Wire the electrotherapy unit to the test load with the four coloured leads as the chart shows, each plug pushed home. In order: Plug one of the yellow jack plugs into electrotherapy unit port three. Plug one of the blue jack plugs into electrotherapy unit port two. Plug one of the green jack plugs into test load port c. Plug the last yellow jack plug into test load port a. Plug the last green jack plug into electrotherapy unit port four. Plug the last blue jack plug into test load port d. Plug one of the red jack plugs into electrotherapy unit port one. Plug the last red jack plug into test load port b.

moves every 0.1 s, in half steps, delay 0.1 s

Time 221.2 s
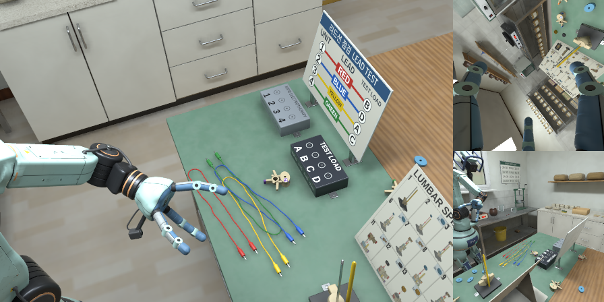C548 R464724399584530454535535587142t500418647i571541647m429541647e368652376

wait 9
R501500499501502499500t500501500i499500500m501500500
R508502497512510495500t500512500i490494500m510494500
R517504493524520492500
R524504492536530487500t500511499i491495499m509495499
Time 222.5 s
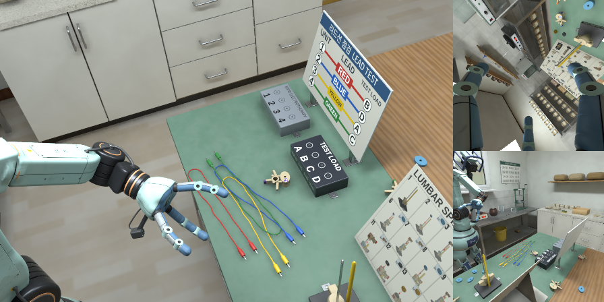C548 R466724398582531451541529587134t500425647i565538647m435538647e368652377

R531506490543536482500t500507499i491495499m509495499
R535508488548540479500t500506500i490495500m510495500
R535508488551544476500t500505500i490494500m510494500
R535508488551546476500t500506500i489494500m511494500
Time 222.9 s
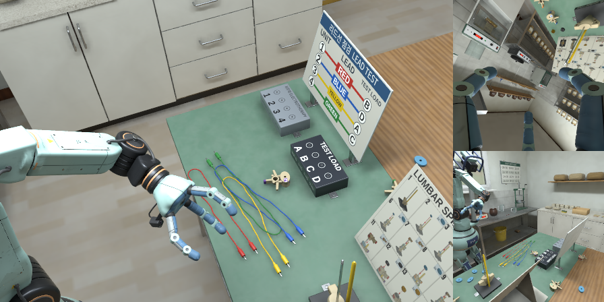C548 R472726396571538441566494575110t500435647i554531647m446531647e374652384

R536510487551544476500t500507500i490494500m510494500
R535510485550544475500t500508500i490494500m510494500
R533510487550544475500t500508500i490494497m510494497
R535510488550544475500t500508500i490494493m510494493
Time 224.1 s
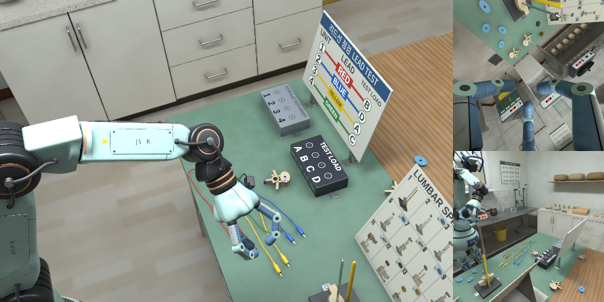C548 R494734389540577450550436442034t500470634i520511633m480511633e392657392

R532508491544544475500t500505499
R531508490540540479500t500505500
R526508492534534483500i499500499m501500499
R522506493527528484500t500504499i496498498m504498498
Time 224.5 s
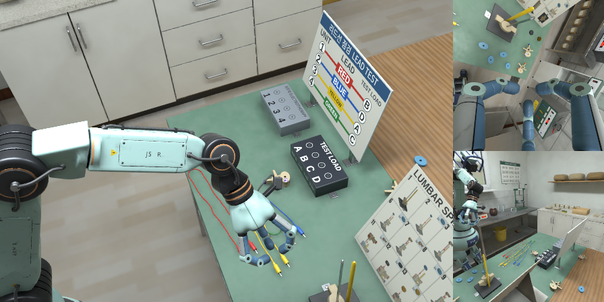C548 R501736387539585463517454413028t500477633i518511633m482510633e396658391

R517504496522522487500t500502500i499500500m501500500
R510502498514512494500t500502498i497498498m503498498
Rt500500501i501501501m498501501
hold
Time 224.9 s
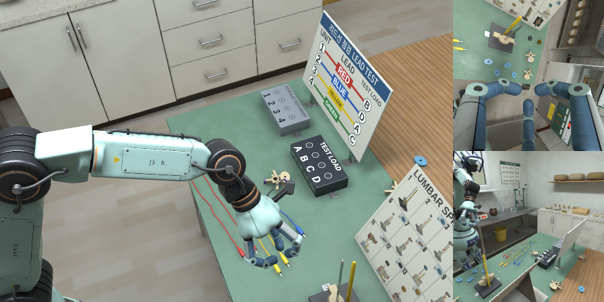C548 R504737387540586470502466406022t500480632i516509632m484509632e398658390

Rt500500501i502501501
hold
B501502499
B502504498
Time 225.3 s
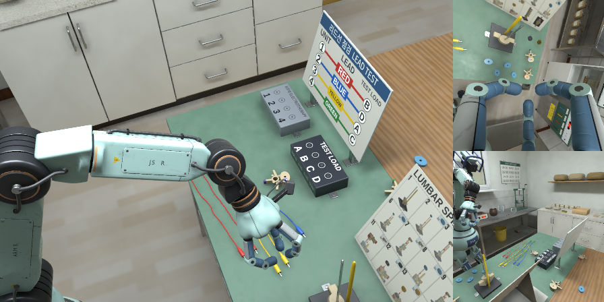C548 R504737387540586470502466406025t500479633i518510633m482510633e398658390

B504507497
B506511495
B507514493
B508517492
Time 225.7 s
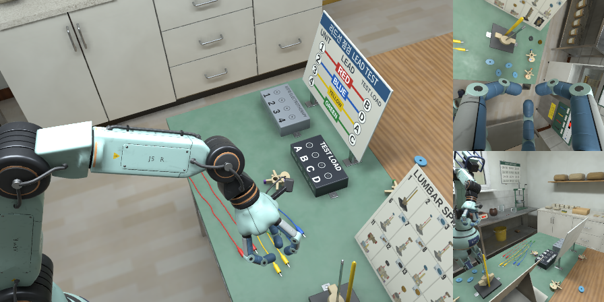C548 R504737389540586469501466406025t500479633i518510633m482510633e397658393

B510519491
B511521490
B513524488
B514527487
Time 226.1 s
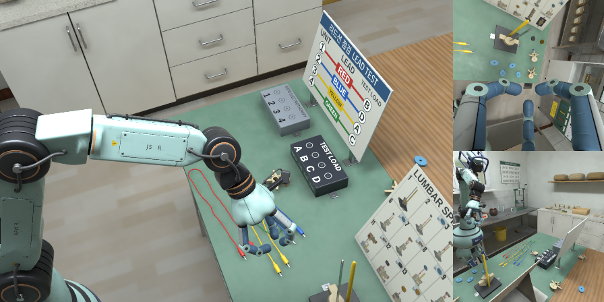C548 R502737396539586468498466406025t500479633i518510633m482510633e395658404

B515530486
B516531485
B517532484
B519534483
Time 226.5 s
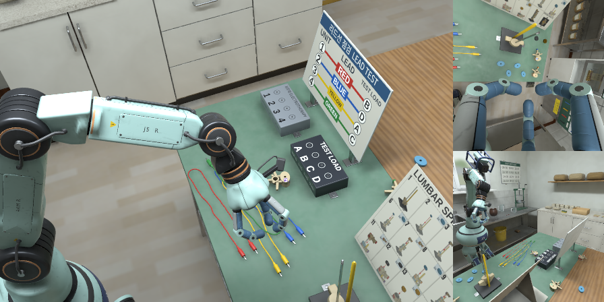C548 R499736404538586466494466406025t500479633i518510633m482510633e393658414

B519535483
B520537482
B520539481
B520539481
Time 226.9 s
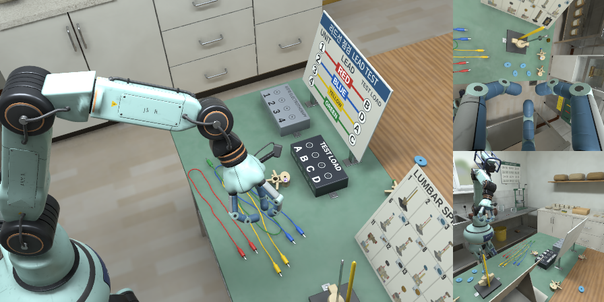C548 R497737414536586465489466407025t500479633i518510633m482510633e392658430

B521539481
B521539481
B521539481
B520538482
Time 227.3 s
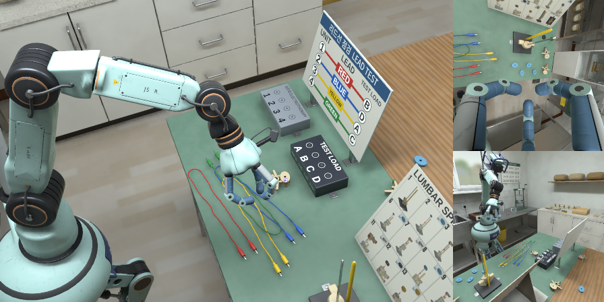C548 R495737426534586462484466407025t500479633i518510633m482510633e391658448

B520537482
B519537482
B519536483
B518534483
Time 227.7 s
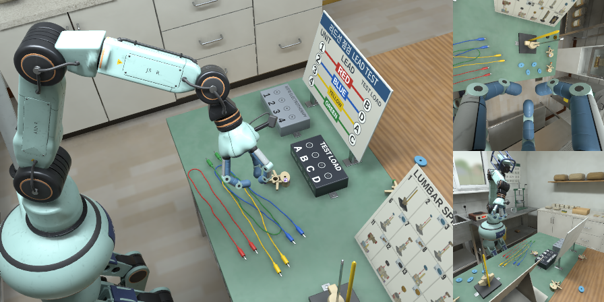C548 R493737437531586461479466408025t500479633i518510633m482510633e391658465

B517532484
B516531485
B516530486
B515528487
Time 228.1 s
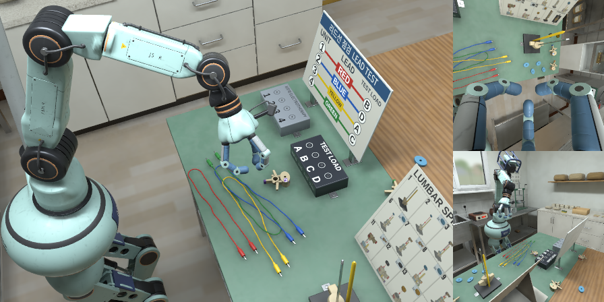C548 R493737447529586459474466410025t500479633i518510633m482510633e391658480

B513525488
B511522489
B510520490
B509517491
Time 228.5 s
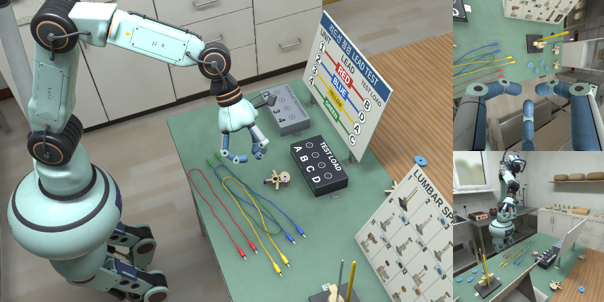C548 R493737455528586458471466411025t500479633i518510633m482510633e393658492

B508515493
B506512495
B504509496
B503505497
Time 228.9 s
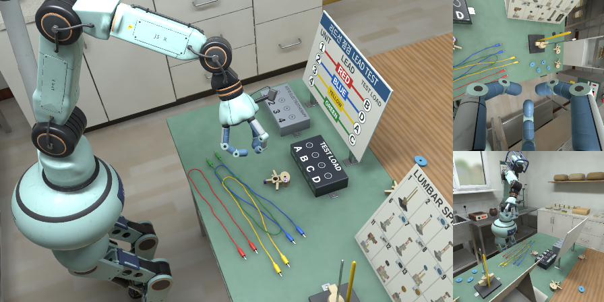C548 R493737459527586457469466411025t500479633i518510633m482510633e393658499

hold
hold
hold
hold
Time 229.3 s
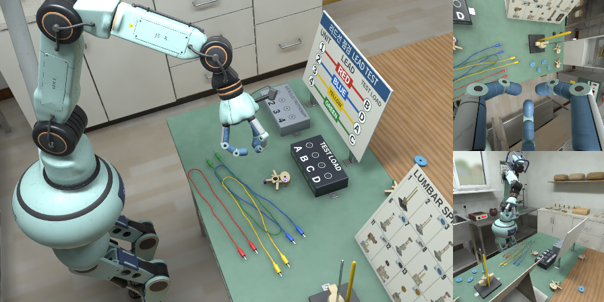C548 R493737459527586457469466411025t500479633i518510633m482510633e394658500

hold
hold
hold
hold
R500504500
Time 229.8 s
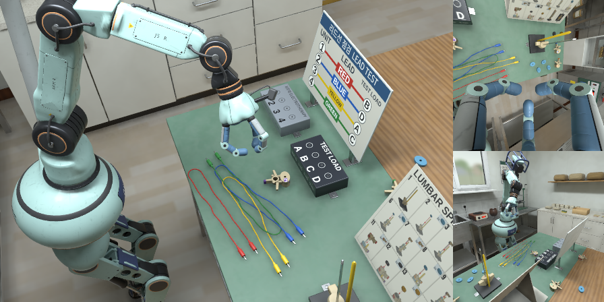C548 R493737459527586457469466411025t500479633i518510633m482510633e394658500

R500514500e500514500
R499526499e499530501
R496534499e499542501
R497536500500500500500e499544501
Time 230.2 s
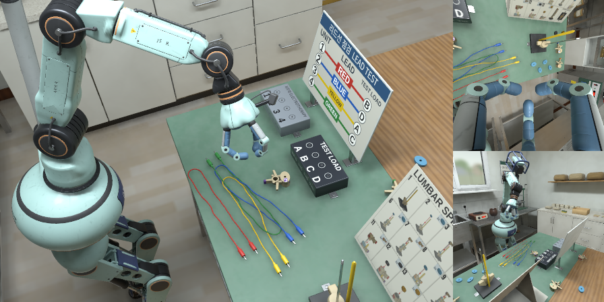C548 R493741459527586457469466411025t500479633i518510633m482510633e394661500

R501546501e501546501
R503548500e501544501
R501542499e500542500
R500536500e499540501
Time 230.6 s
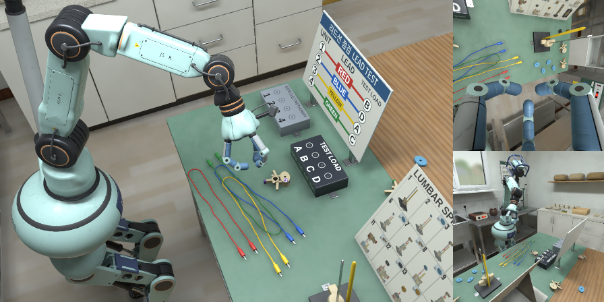C548 R492751459526587457469466411025t500479633i518510633m482510633e394671500

R501540501e499540501
R501542501e501540501
R500540500e499538501
R500540500e499538501
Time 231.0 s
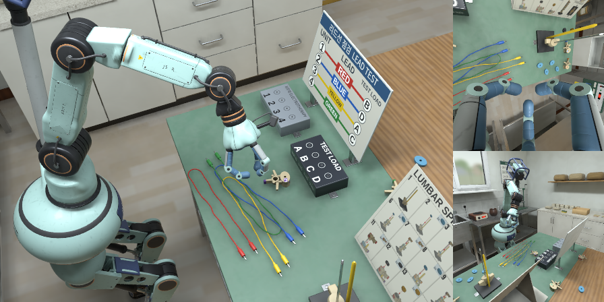C548 R493761459527586457469466411025t500479633i518510633m482510633e394682500

R500540500e501540501
R501540501e501540501
R501542501e501540501
R500540500e500540503
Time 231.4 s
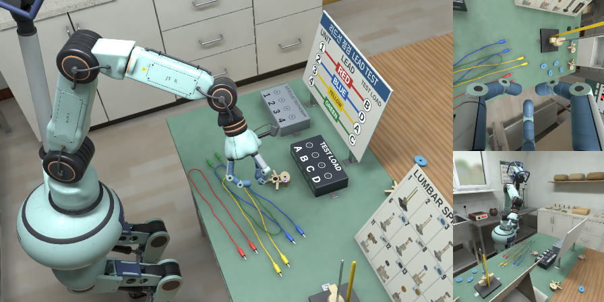C548 R493769460527586457469466411025t500479633i518510633m482510633e394689501

R501542499e502542504
R501542501e502542504
R501542501e502542504
R500542500e500542506
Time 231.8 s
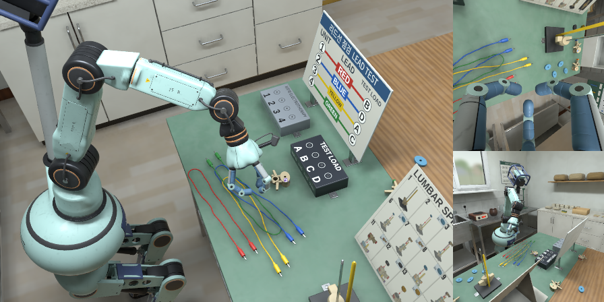C548 R493778460527586457469466411025t500479633i518510633m482510633e395698501

R500540500e500542506
R500540500e500542506
R500538500e500542506
R500538500e499540507
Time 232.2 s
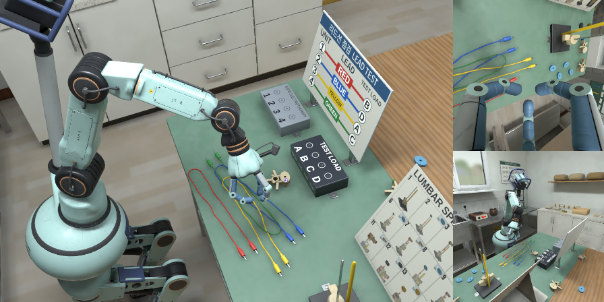C548 R493788460527586457469466411025t500479633i518510633m482510633e395709503

R499534499e499540507
R499522499e496536507
R500516500e497524506
R500506500
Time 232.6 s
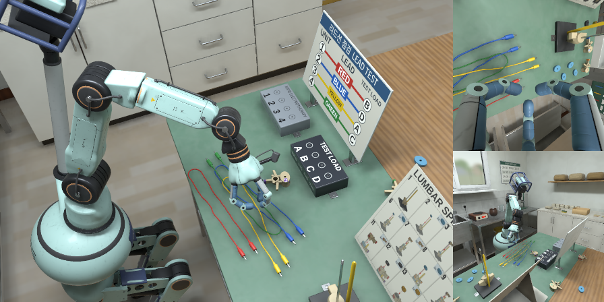C548 R493793459527586457469466411025t500479633i518510633m482510633e395715504

hold
hold
hold
hold
R509516487501508496500
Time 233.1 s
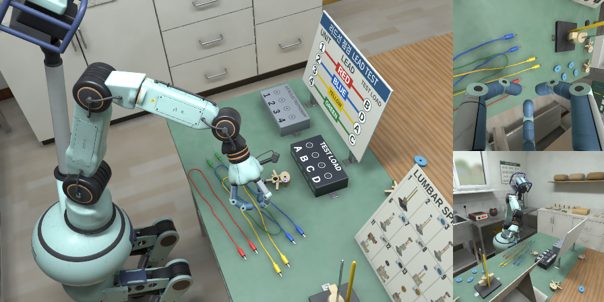C548 R493793459527586457469466411025t500479633i518510633m482510633e394716504

R521530473504518493500
R529538464504522493500
R528538463502522491500
R524534468502520491500
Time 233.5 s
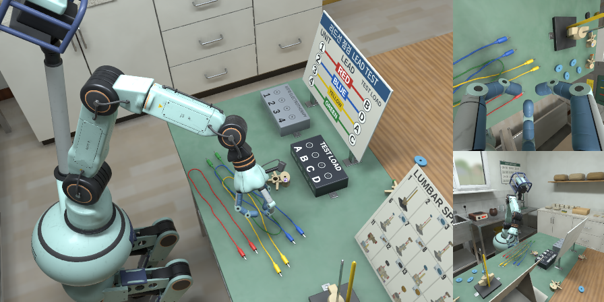C548 R497799455525586456458469414025t500479633i518510633m482510633e401719502

R520530472502518491500
R516526476501514493500
R513522482501510496500
R511514488500508497500
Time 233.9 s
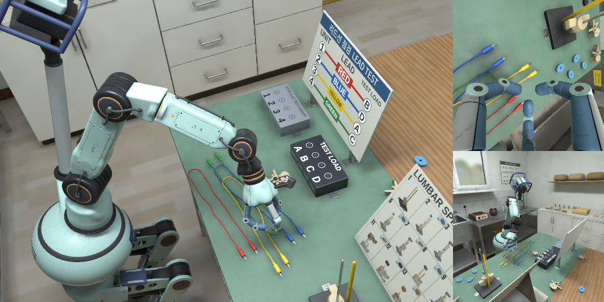C548 R501805448524586455446473420025t500479633i518510633m482510633e408722500

R505508491500504497500
R504504496
R501502499
R500502500500502500500
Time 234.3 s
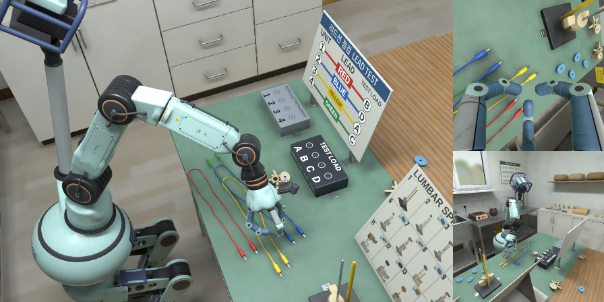C548 R503807446524586454442474422025t500479633i518510633m482510633e410724499

hold
R500500500500500500500
hold
hold
R504512493500514500500
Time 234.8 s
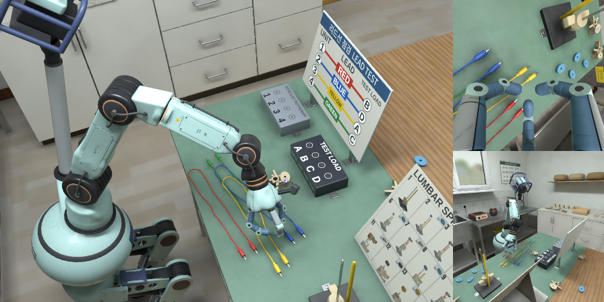C548 R503807446524586454442474423025t500479633i518510633m482510633e410724498

R508526485500530500500
R512540478500542500500
R511544475500548500500
R511544475500548500500
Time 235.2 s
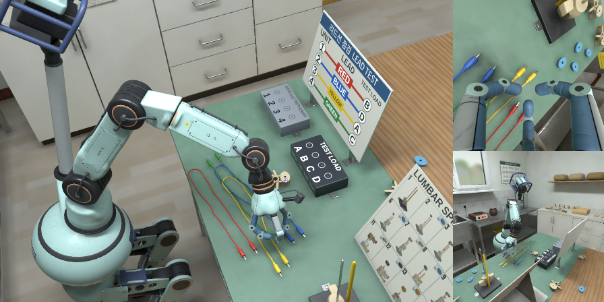C548 R504812443514586451428475435025t500479633i518510633m482510633e417728497

R510544477500548500500
R510540480500544500500
R508534483499538501500
R504534487497526500500
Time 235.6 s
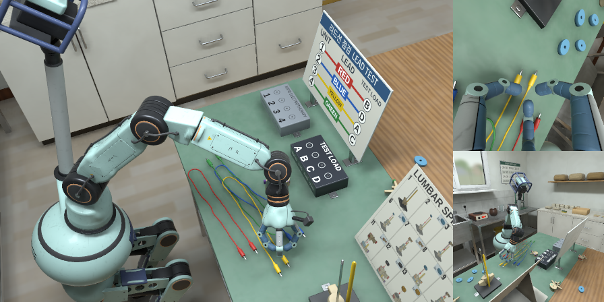C548 R506822438494586449409474468025t500479633i518510633m482510633e432742491

R504532490499516499500
R503526494
R501524496500498500500
R503514500500476500500
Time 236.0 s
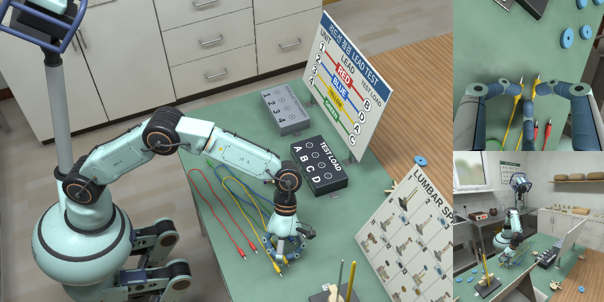C548 R506828436488586450406474478025t500480632i518510633m482510633e435746490

R504504501500456500500
R503498503500448500500
R504498501500446500500
R504500501500450500500
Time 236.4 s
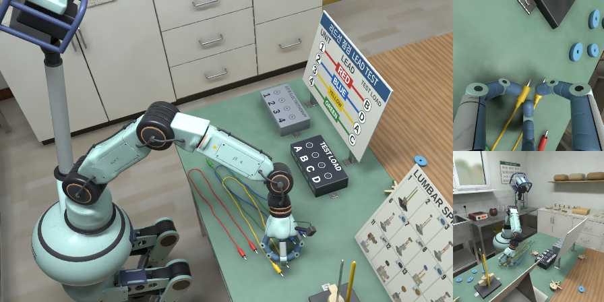C548 R508830436504586448418474450025t500480633i518510633m482510633e429739492

R504500501500454500500
R504500501500462500500
R501500501501468501500
R499502504503482500500
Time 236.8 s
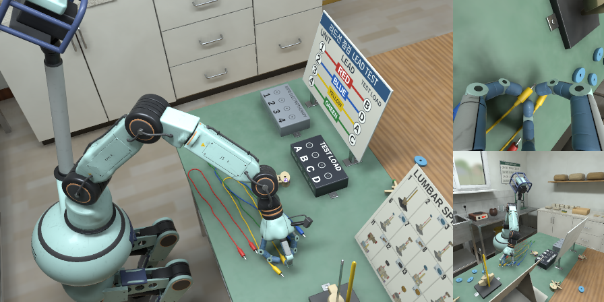C548 R509830436519585452436474428025t500480633i518510633m482510633e425735492

R496506507501494499500
R496506507
hold
hold
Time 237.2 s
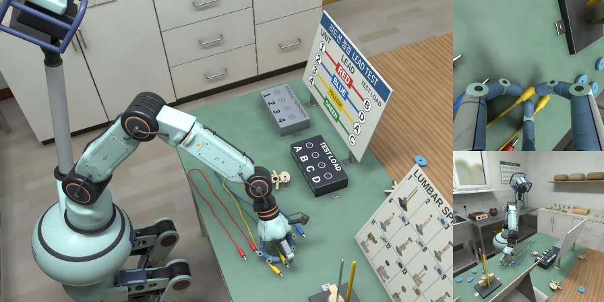C548 R509830438524586454442474422024t500480632i518510633m483510633e423734492

hold
hold
R499506499500504500500t500505500i496497500m504497500
R497508497500506500500
R497510497i496497500m504497500
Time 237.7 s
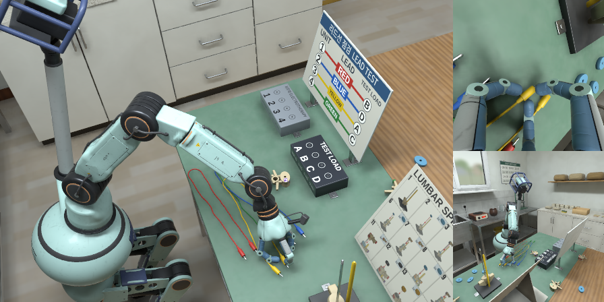C548 R508831438523586454442475423023t500481632i517510633m483510632e423734492

R499512499499502501500t500504501i495498500m504497501
Ri499500500
Rt500499501m500499500
Rt500503498i493496497m505496497
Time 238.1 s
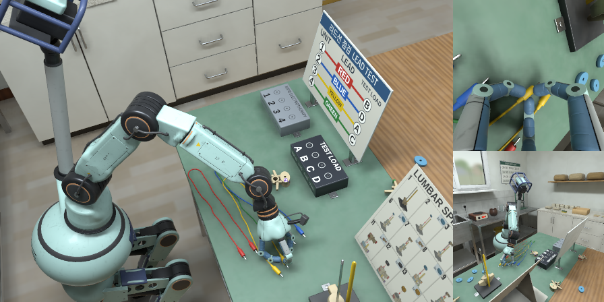C548 R508831438523586454440475424014t500486633i515509633m488508633e423734492

R500510497
R500502497i493496497m505496497
R500494497
R500484500
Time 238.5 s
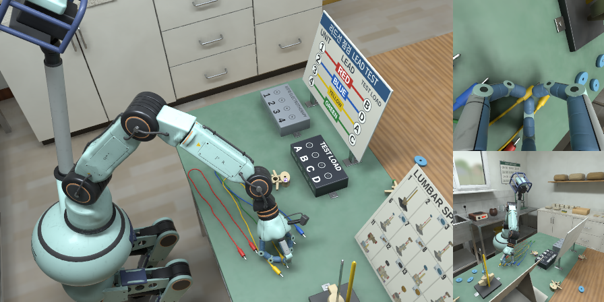C548 R508831437522586453440474424011t500486632i511506631m489507633e423734492

R500476500t500504498i496498498m506496496
R500472500t500505497m506495495
R500472500i496498498m507495495
R500484500t500506496i496498498m508494494
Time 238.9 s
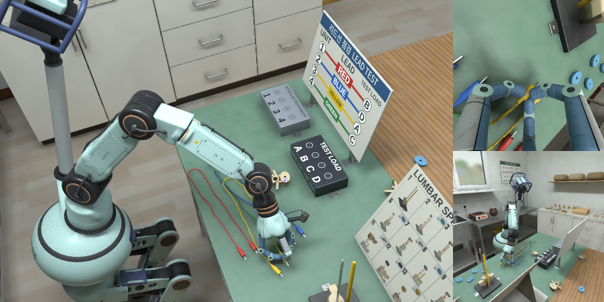C548 R508825437522586453440474424008t500487633i508505630m489508633e421732493

Rm508494493
Rt500507495i496498498m509493492
hold
Rt500508495i503502505m510492492
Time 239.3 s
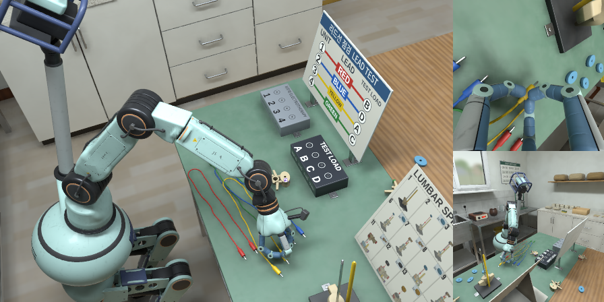C548 R508824437522586453440474424007t500487633i506504628m489508633e421732493

Ri505503507
Ri501500505
Ri498498503m509491491
Ri495496501
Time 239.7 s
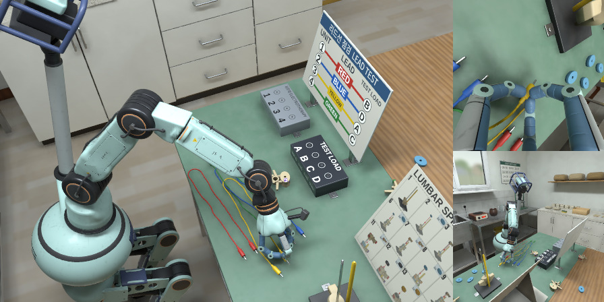C548 R508824437522586453440474424008t500487633i509505632m491509633e421732493

Ri493496501
Ri492496500
hold
hold
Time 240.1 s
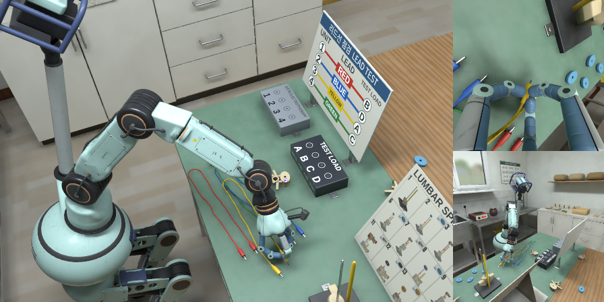C548 R508824437522586453440474424007t500487633i507504636m491509633e421732493

hold
R500504500
R500510500
R500512500
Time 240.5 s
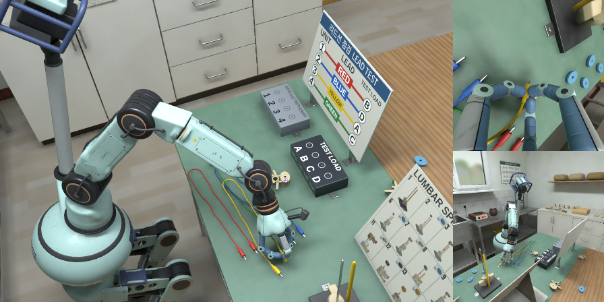C548 R508824437522586453440474424006t500487633i506503637m491509633e421732493

R500510500
R500506500
hold
hold
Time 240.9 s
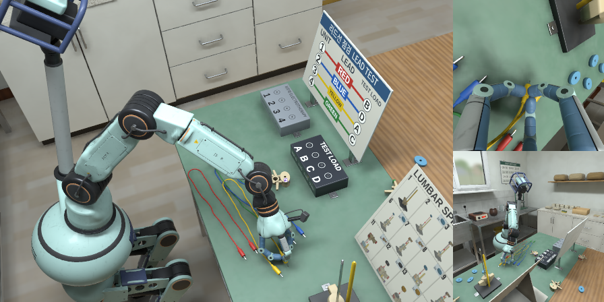C548 R508826437522586453440474424006t500487633i506503637m491509633e422733493

Rt500505497i504502503m505494496
Rt500501500i500500501m501499500
Rt500498500i502501500m498501500
Rt500495500i502501499m496502500
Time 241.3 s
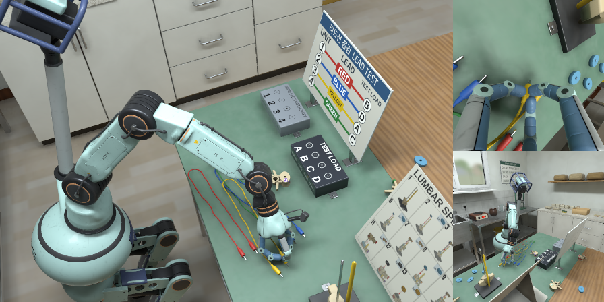C548 R508827437522586453440474424007t500487633i508504638m491509633e422733493

R500500500t500490499i510506497m491504499
Ri512507496m491503499
Rt500497500i509506497m495500500
Rt500501500i504503498
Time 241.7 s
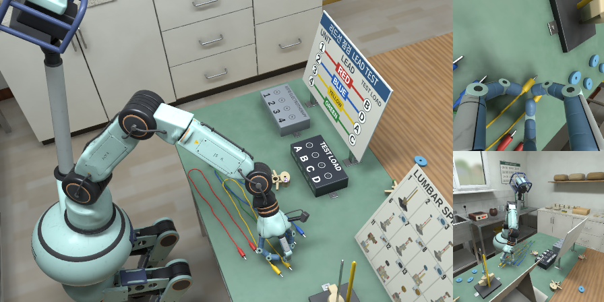C548 R508827437522586453440474424023t500478633i514508635m484512632e422733493

Ri501501499m500498500
hold
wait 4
R494476516
R486450533
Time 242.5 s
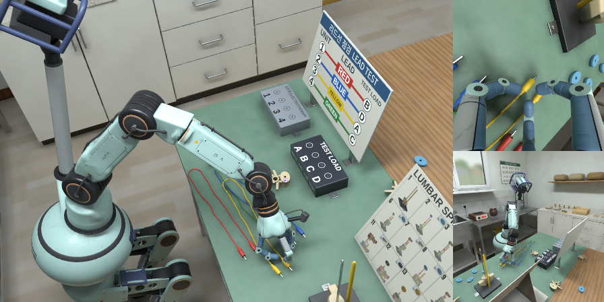C548 R508826438522586453440474424026t500479633i518511633m482511633e421732494

R484442539500498500500
R484446536
R487456529501498501500
R490464523
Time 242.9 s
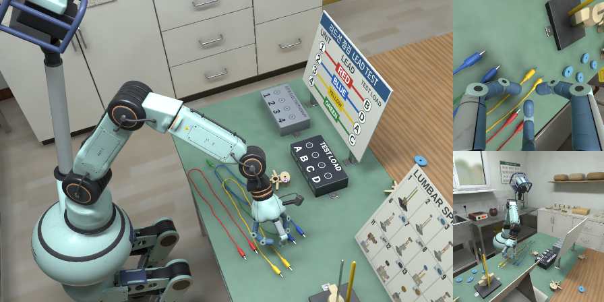C548 R505815445523586453441474423026t500479633i518511633m482511633e415727497

R492476517
R495484512
R499492504
hold
